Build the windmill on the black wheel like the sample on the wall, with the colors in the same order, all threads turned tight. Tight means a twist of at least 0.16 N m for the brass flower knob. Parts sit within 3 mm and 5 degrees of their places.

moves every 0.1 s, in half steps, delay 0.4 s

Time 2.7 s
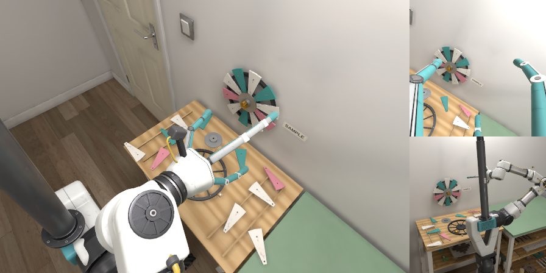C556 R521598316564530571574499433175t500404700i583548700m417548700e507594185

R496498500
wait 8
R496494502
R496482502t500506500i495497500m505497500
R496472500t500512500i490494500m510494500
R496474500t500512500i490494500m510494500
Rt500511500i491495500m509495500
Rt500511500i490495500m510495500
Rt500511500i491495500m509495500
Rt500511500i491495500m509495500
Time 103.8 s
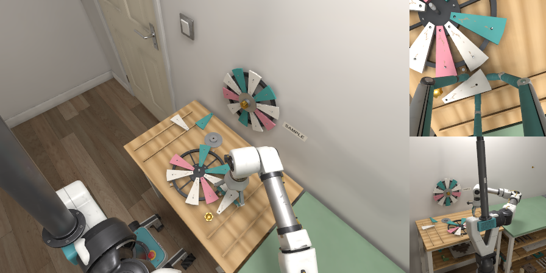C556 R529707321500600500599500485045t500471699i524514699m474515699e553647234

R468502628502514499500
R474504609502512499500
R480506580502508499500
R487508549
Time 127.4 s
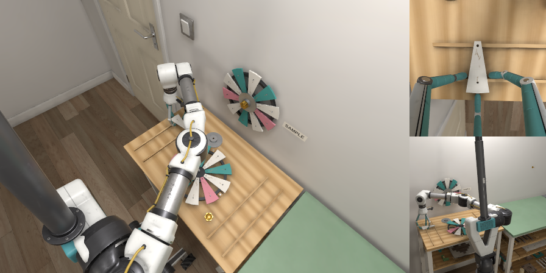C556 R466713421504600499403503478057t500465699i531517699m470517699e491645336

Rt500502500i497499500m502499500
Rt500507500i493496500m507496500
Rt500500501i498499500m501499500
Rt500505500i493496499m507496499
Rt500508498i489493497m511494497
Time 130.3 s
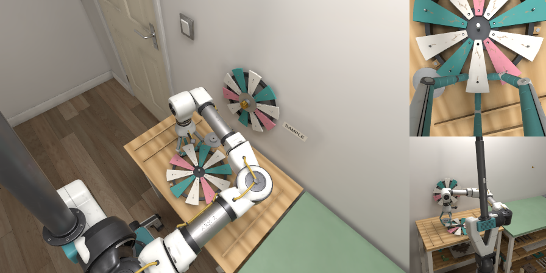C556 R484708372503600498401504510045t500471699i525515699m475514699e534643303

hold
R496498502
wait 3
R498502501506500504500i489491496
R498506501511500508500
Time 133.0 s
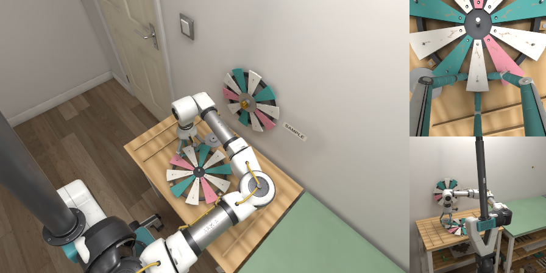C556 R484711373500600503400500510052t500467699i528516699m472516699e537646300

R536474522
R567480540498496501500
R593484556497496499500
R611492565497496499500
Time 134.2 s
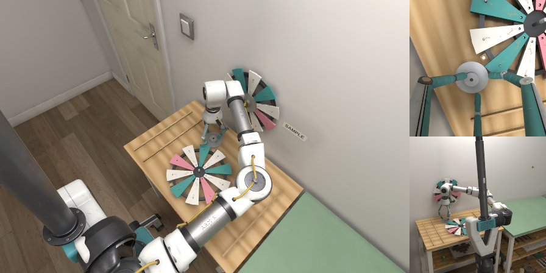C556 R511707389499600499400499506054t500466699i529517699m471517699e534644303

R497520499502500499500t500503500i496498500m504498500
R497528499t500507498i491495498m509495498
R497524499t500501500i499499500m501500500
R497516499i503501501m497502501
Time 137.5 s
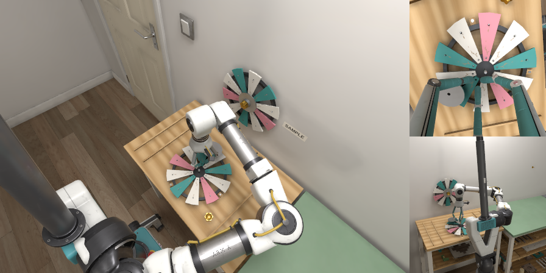C556 R498700351501600502400501505016t500483699i512507698m489507698e547641278

R503494510t500492501i510506501m491506501
R513486525497500499500t500488501i512507501m489507501
R527484549496500500500t500485500i513507500m487508500
R542488571493500499500t500490500i509505500m491505500
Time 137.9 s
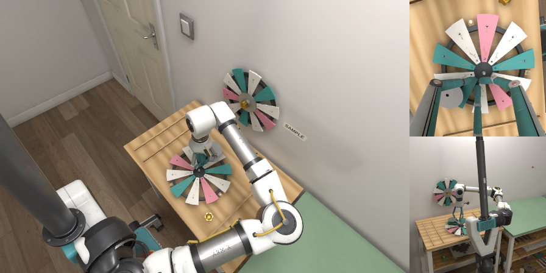C556 R498700350500600501400500505012t500486699i510506699m489506699e547641278

R551500584493498499500
R556508588493498499500
R547518575493498499500
R533524557495500498500
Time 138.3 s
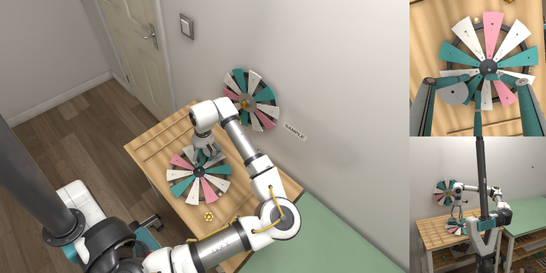C556 R501698355500600499400500505045t500471699i525514699m475515700e546641280

R518522531
R507512514
hold
hold
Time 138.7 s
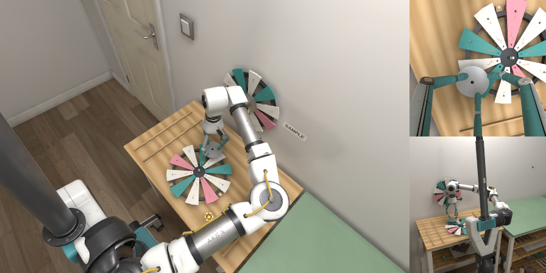C556 R511700369500600494400500504050t500469699i527516699m473516699e542640290

hold
R515496486501502506500
R533494472500502513500
R550496461500502518500
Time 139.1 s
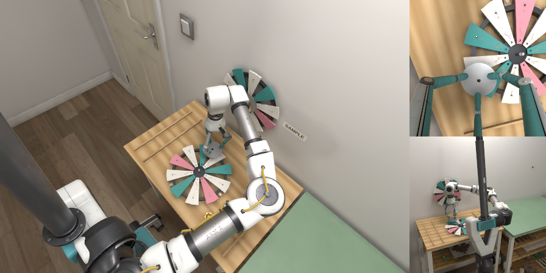C556 R512703372500600493400501504050t500469699i527516699m473516699e540642293

R552500461500502518500
R534502474500502513500
R515500486
hold
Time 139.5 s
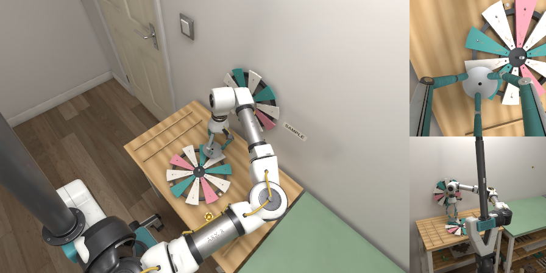C556 R516702370496600493400496505050t500469699i527516699m473516699e542642291

hold
hold
R478496513500500491500
R460494527501498484500
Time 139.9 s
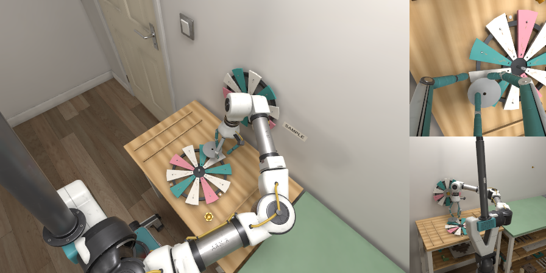C556 R521703365488599494401488506050t500469700i527516699m473516699e545645284

R443496538501498479500
R443500538503498479500
R460502527
hold
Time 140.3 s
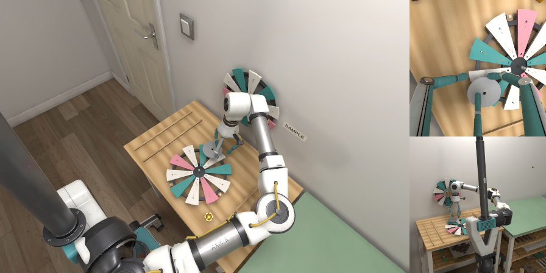C556 R520703366490599494401491506050t500469700i527516699m473516699e545645284

hold
hold
R497498499
hold
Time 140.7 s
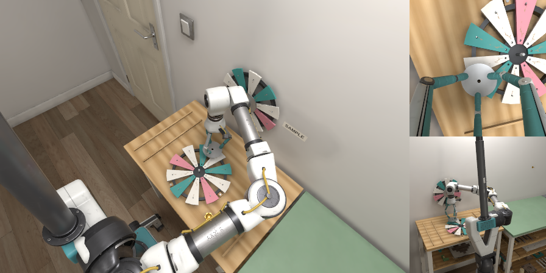C556 R512703372501600495400502505050t500469700i527516699m473516699e541642292

R496504500501500497500
R496516500
R495526498503500496500
R497528499
R497522499
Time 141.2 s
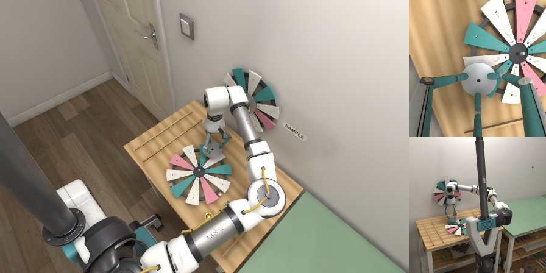C556 R512703372501600495400502505050t500469700i527516699m473516699e541642293

hold
hold
Ri500502502
Rm499502502
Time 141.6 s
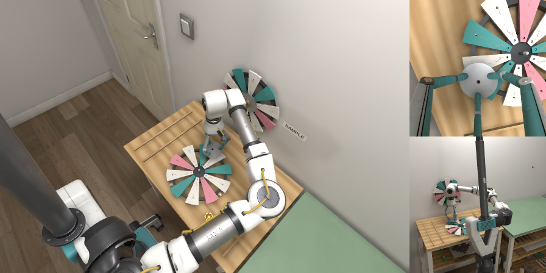C556 R512706372503600496400503505049t500469700i527515699m473515699e541643292

Ri499502503
R500512500i499503503
R500504500m499503502
R500496500
R497486499m498502502
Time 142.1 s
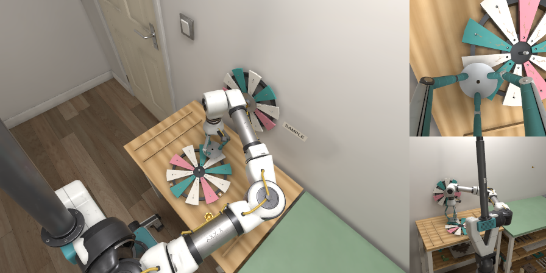C556 R512706372502600496400502505049t500469700i528514698m473515698e541644292

R497482499m498502501
Rm499500500
Ri500499499m501499499
hold
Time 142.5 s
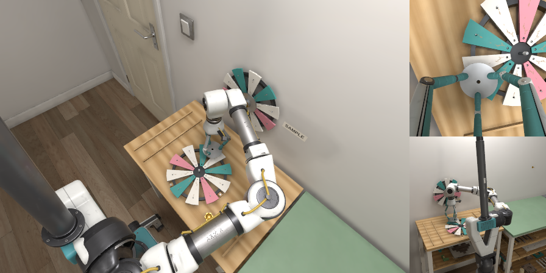C556 R512706372502600496400502505050t500469700i527516700m473516700e541643292

hold
Rt500495500i505502499m496502499
Rt500490500i510505500m491505500
Rt500485500i513507500m487507500
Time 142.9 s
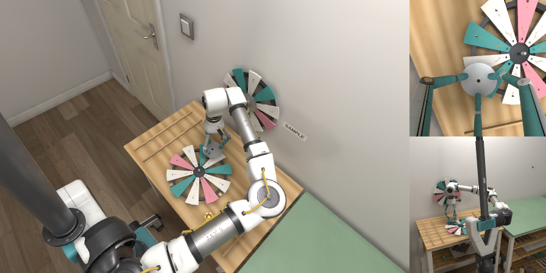C556 R512704372503600496400503505050t500469700i527516700m473516700e541642292

Rt500484500i514508500m485508500
Rt500483500i515508500m485508500
Ri511506500m489506500
Rt500494500
hold
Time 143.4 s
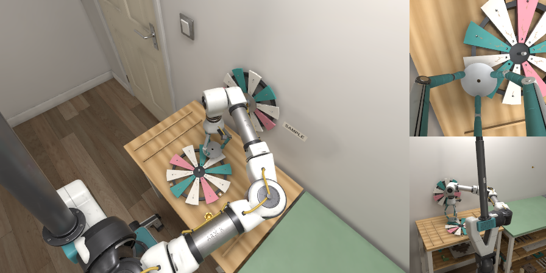C556 R512704372503600496400503505071t500458700i536521700m464521700e541642292

R497502499499500503500
R496510500497500508500
R496518500496500511500
R498522501
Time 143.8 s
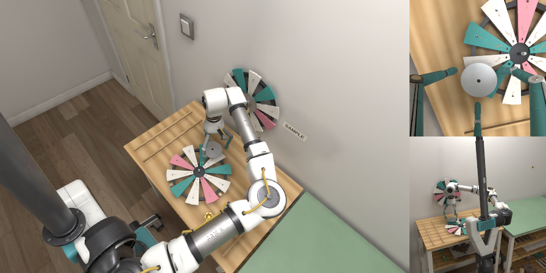C556 R512704372503600496400503505105t500441700i551529700m449529700e541642292

R497520499
R497516499
hold
R497504499
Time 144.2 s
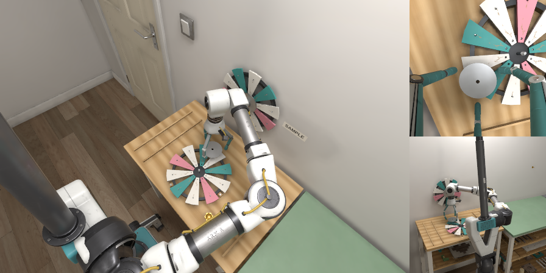C556 R512706372499600495400499505105t500441700i551530700m449529700e541644292

hold
hold
hold
Rt500503500i498499500m502499500
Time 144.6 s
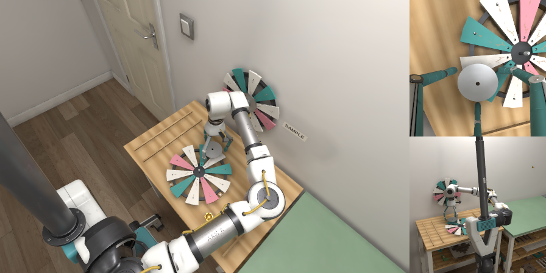C556 R512709372498600494400498505105t500441700i551530700m449529700e541646292

Rt500508500i493496500m507496500
Rt500512500i490494500m510494500
Rt500512500i490494500m510494500
Rt500503500i497498500m503498500
Rt500506499i491495499m510494499
Rt500512498i484491497m517490497
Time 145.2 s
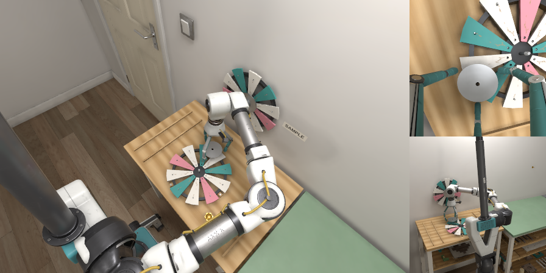C556 R512709372498600494400498505099t500445700i549528700m451528700e541646292

Rt500514498i482490497m518489497
R498496501t500518498i481486497m513492498
R498492501t500513499i488492499m510494499
R498486501t500490502i512507503m488508503
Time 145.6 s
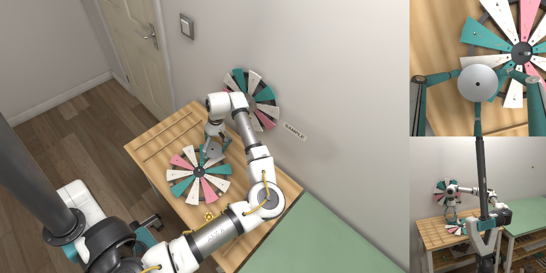C556 R512709372498600494400498505085t500452700i542525700m457525700e541646292

R496480500t500485502i516510503m483509503
R496482500m482509502
Rt500498500m491505500
Rm501500499
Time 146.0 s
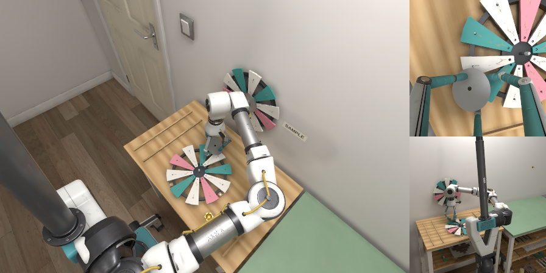C556 R512709372498600494400498505044t500469698i521512697m475515697e541646292

Rt500502500m505497499
Rm506497500
Rm503498500
R498494496502504504500t500505500i495497500m503498500
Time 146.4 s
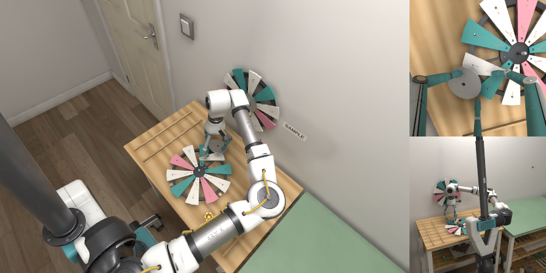C556 R512706372498600494400498505079t500455700i537521700m457525700e541644292

R500486491503510510500t500511500i490494500m507496500
R504474482505522520500t500512500i489494500m510494500
R509466473508532529500t500512500i489494500m510494500
R521462467511540539500t500512500i489494500m511494500
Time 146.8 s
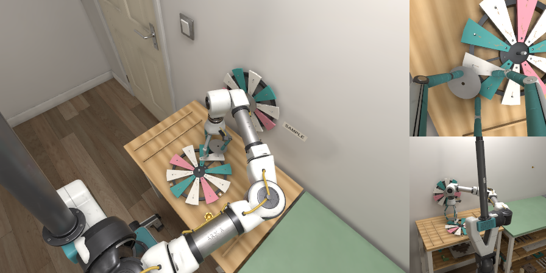C556 R512706372498600494400498505074t500456700i537521700m462522700e541644292

R538466461512546546500t500505500i495497500m511494500
R554480461514550549500t500505500i496498500m505497500
R563496466514554551500t500501500
R566512476515554553500t500506499i493496498m505497498
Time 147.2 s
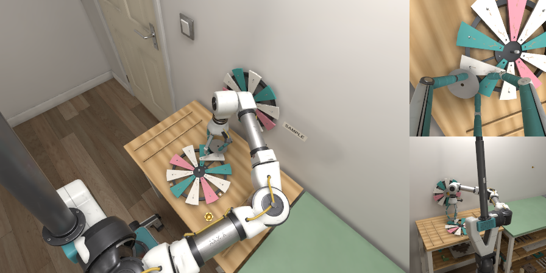C556 R512703370488599498402488515048t500470700i525515700m472516700e544646287

R564528486514554554500t500501500i499499500m502499500
R557540498513552552500
R545550509514552549500
R528552515514548545500
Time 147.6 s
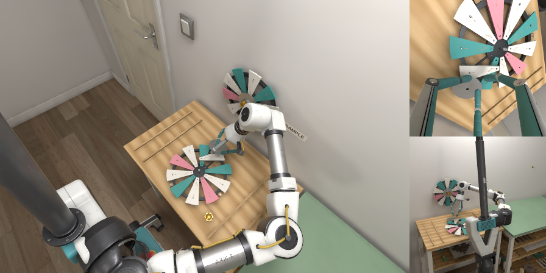C556 R518699364462591513418460540031t500478700i518511700m480511700e551654269

R511546517511540539500
R501534515508530529500
R495520512505520520500
R495510507504512509500
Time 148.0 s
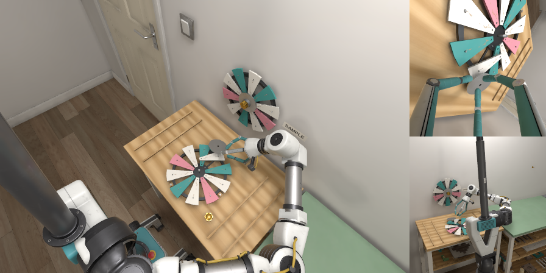C556 R528704365443574535451435557027t500480699i517510700m482510700e552668253

R495504503502506504500
hold
hold
hold
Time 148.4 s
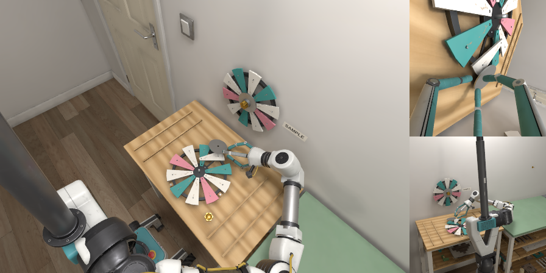C556 R529710369438560551477424561028t500480700i517510700m482510700e550677246

R493498508
R488500515
R483500520
R480500519
R484498517
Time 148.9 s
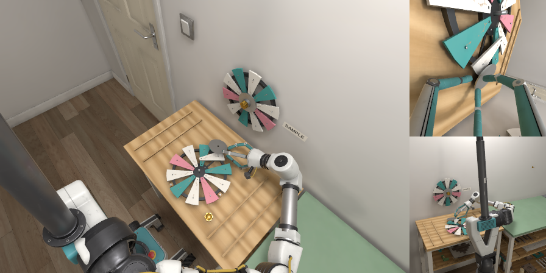C556 R529710369439558553480423561028t500480700i517510700m482510700e549679245

R484498517
R487498513
R488498511
R492498506
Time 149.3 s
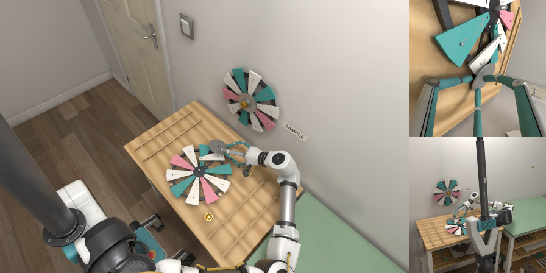C556 R527711372438558553480423561028t500480700i517510700m482510700e549679247

hold
R496498502
hold
hold
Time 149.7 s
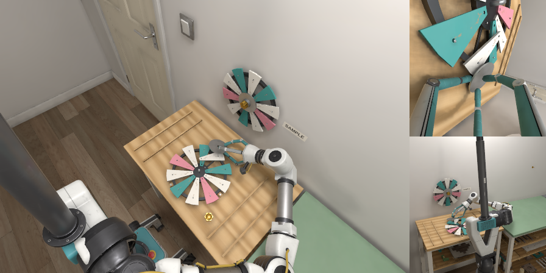C556 R525711374439558553480423561028t500480700i517510700m482510700e549679249

R496496502t500505500i496497500m505497500
R495496503
Rt500505500i495497500m505497500
Rt500505500i495498500m505497500
Rt500505500i495498500m505497500
Rt500505500i495498500m505497500
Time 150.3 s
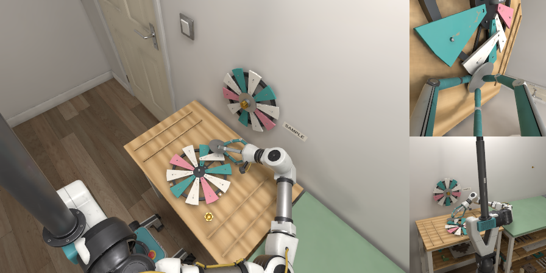C556 R525711375439558553480423561025t500481700i516509700m483510700e549679250

Rt500501500i496497500m505497500
Ri496497500m505496500
Rt500500499i495496499m505496499
Rt500506498i495496498m505496497
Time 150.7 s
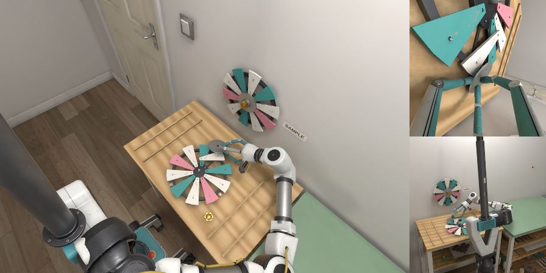C556 R524711375439558553480423561010t500488700i510506700m490506700e549679250

Rt500514495i487492493m513491493
R498500501t500521492i478487488m522486488
R504498504t500526489i472482483m528481483
R511498508m529481483
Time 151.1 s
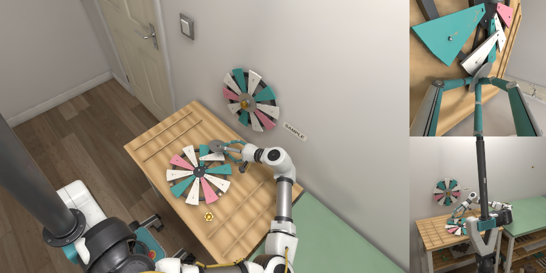C556 R524711375439558553480423561006t500486700i506504700m494505700e549679250

R519496511i472482484
R524492512
R525480510503500496500
R523468506505498493500
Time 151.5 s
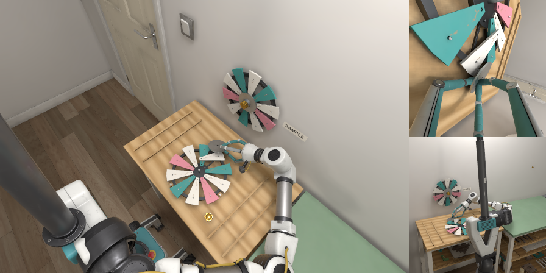C556 R524710376438558554480423561002t500490699i504505699m496505699e549679250

R521452494511498486500
R519440479515496481500
R512430456520496477500m527482484
R504428437521496476500
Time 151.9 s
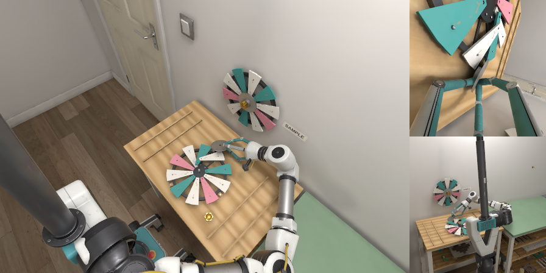C556 R528709378438558553480423560000t500492698i504504698m497505699e549679253

R500444437519496479500
R498460452513496487500
R496478475
R496486488503498496500
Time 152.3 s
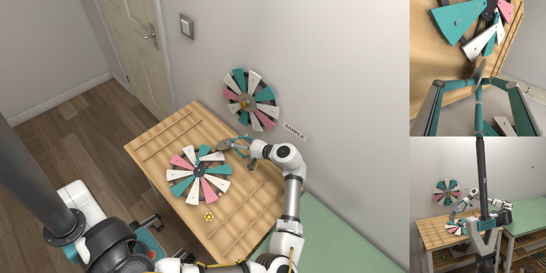C556 R533700375443559557472420553000t500493698i504503699m498504699e550675249

R496492496
hold
hold
R501496497509492491500
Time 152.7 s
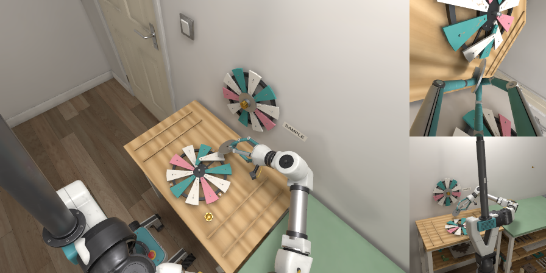C556 R533693366448559562463419545000t500493698i504503699m498504699e551672237

R504496491517480480500
R510496484529466465500
R514498479539456453500
R517498476551446441500
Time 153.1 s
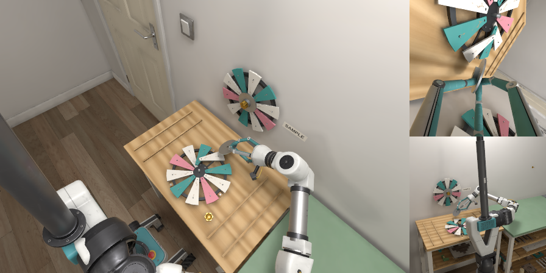C556 R533692366448559562462419545000t500493698i504503699m498504699e551672237

R520498472556438434500
R522496469561434429500
R522498469562432426500
R522498469563432426500
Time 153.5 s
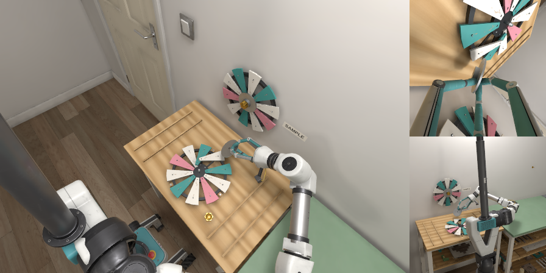C556 R535692364448559562442422525000t500493698i504503699m498504699e550673236

R523498470562432426500
R523498470562432426500
R523500470562430426500
R522504469562430426500
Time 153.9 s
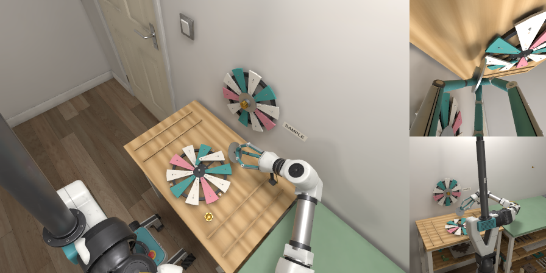C556 R539692359448558563416453474000t500493698i504503699m498504699e549676232

R522510469562430426500
R523516470562430426500
R521520471562430426500
R519522475560430427500
